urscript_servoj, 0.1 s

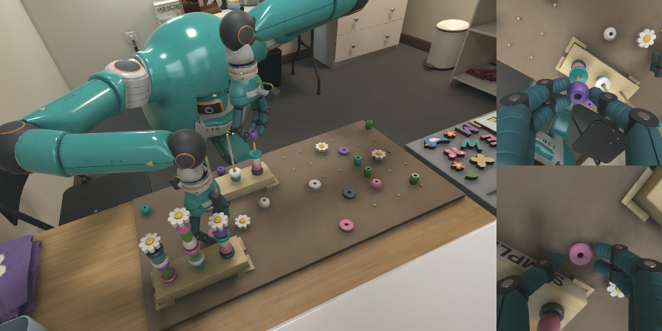R joints 109 80 -75 116 95 -84 -55, 479 -236 39, -1 0 -100, -43 90 1, 34, tips 0 -26 146, 12 24 147, -12 25 147. L joints 144 40 -81 105 -66 87 23, 394 -49 173, 0 0 -100, 30 -95 0, 19, tips 0 19 146, 12 -18 147, -12 -16 146. Torso joints 311. Base. Camera 909 -345 581, -67 35 -65, 55 83 -12
servoj([1.9072, 1.4042, -1.3076, 2.0170, 1.6616, -1.4651, -0.9659]) # right
rq_move(187) # right
set_thumb([0.000, -0.026, 0.146]) # right
set_index([0.012, 0.024, 0.147]) # right
set_middle([-0.012, 0.025, 0.147]) # right
servoj([2.5099, 0.6942, -1.4095, 1.8281, -1.1532, 1.5107, 0.3972]) # left
rq_move(217) # left
set_thumb([0.000, 0.019, 0.146]) # left
set_index([0.012, -0.018, 0.147]) # left
set_middle([-0.012, -0.016, 0.146]) # left
set_torso([0.311])
set_base([0.000, 0.000, 0.0000])

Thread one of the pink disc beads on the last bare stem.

servoj([1.8824, 1.3974, -1.3151, 2.0182, 1.6361, -1.4423, -0.9624]) # right
rq_move(207) # right
set_thumb([0.000, -0.021, 0.146]) # right
set_index([0.012, 0.019, 0.147]) # right
set_middle([-0.012, 0.019, 0.147]) # right
servoj([2.4918, 0.6890, -1.4211, 1.8433, -1.1760, 1.4916, 0.4082]) # left
rq_move(247) # left
set_thumb([0.000, 0.014, 0.144]) # left
set_index([0.012, -0.015, 0.146]) # left
set_middle([-0.012, -0.014, 0.145]) # left
